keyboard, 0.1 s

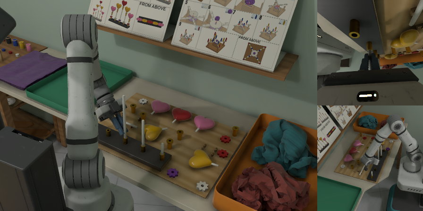R -120 819 1003, 51 67 -53, 73 0 69, 9. Base. Camera 1685, 1 57 82, 100 -2 0

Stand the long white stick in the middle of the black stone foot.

> f2 x9
